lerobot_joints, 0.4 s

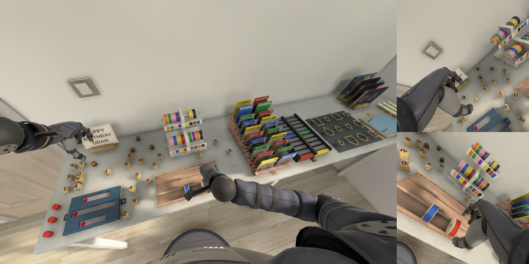R joints 19 34 -67 127 -3 -83 65, 363 -71 875, 0 0 -100, 99 15 0, 40, tips 15 9 125, 15 84 126, 6 44 74, -10 40 66, -22 39 59. L joints 80 86 -79 134 61 -67 54, 440 320 1106, 0 0 -100, -100 0 0, 38, tips 15 -10 124, 15 -83 125, 6 -43 74, -10 -41 66, -22 -40 59. Torso joints 800. Base. Camera 126 -10 1506, 64 -8 -77, -13 -99 0
{"right_j1.pos": 18.9, "right_j2.pos": 34.5, "right_j3.pos": -67.5, "right_j4.pos": 126.5, "right_j5.pos": -2.6, "right_j6.pos": -83.4, "right_j7.pos": 64.5, "right_grip.pos": 42, "right_thumb_x.pos": 14.5, "right_thumb_y.pos": 8.7, "right_thumb_z.pos": 124.5, "right_index_x.pos": 14.9, "right_index_y.pos": 84.3, "right_index_z.pos": 125.7, "right_middle_x.pos": 6.2, "right_middle_y.pos": 43.7, "right_middle_z.pos": 73.9, "right_ring_x.pos": -10.1, "right_ring_y.pos": 40.4, "right_ring_z.pos": 65.8, "right_little_x.pos": -21.6, "right_little_y.pos": 38.6, "right_little_z.pos": 59.0, "left_j1.pos": 80.0, "left_j2.pos": 85.8, "left_j3.pos": -79.4, "left_j4.pos": 134.0, "left_j5.pos": 60.8, "left_j6.pos": -67.1, "left_j7.pos": 53.9, "left_grip.pos": 39, "left_thumb_x.pos": 14.8, "left_thumb_y.pos": -10.4, "left_thumb_z.pos": 124.4, "left_index_x.pos": 14.9, "left_index_y.pos": -82.8, "left_index_z.pos": 125.4, "left_middle_x.pos": 6.3, "left_middle_y.pos": -43.5, "left_middle_z.pos": 74.5, "left_ring_x.pos": -9.7, "left_ring_y.pos": -40.5, "left_ring_z.pos": 65.6, "left_little_x.pos": -21.5, "left_little_y.pos": -39.5, "left_little_z.pos": 59.3, "t1.pos": 799.7, "forward.pos": 0.0, "left.pos": 0.0, "turn_left.pos": 0.0}

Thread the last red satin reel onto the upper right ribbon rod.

{"right_j1.pos": 18.1, "right_j2.pos": 33.8, "right_j3.pos": -68.0, "right_j4.pos": 124.2, "right_j5.pos": -3.9, "right_j6.pos": -81.4, "right_j7.pos": 64.9, "right_grip.pos": 42, "right_thumb_x.pos": 14.6, "right_thumb_y.pos": 9.5, "right_thumb_z.pos": 124.5, "right_index_x.pos": 15.0, "right_index_y.pos": 84.5, "right_index_z.pos": 125.7, "right_middle_x.pos": 6.2, "right_middle_y.pos": 43.8, "right_middle_z.pos": 73.6, "right_ring_x.pos": -10.2, "right_ring_y.pos": 40.4, "right_ring_z.pos": 65.8, "right_little_x.pos": -21.0, "right_little_y.pos": 38.8, "right_little_z.pos": 58.3, "left_j1.pos": 80.0, "left_j2.pos": 85.8, "left_j3.pos": -79.4, "left_j4.pos": 134.0, "left_j5.pos": 60.8, "left_j6.pos": -67.1, "left_j7.pos": 53.9, "left_grip.pos": 40, "left_thumb_x.pos": 14.8, "left_thumb_y.pos": -10.6, "left_thumb_z.pos": 124.3, "left_index_x.pos": 15.0, "left_index_y.pos": -82.8, "left_index_z.pos": 125.4, "left_middle_x.pos": 6.3, "left_middle_y.pos": -43.5, "left_middle_z.pos": 74.6, "left_ring_x.pos": -9.8, "left_ring_y.pos": -40.4, "left_ring_z.pos": 64.9, "left_little_x.pos": -21.3, "left_little_y.pos": -39.5, "left_little_z.pos": 59.4, "t1.pos": 799.6, "forward.pos": 0.0, "left.pos": 0.0, "turn_left.pos": 0.0}
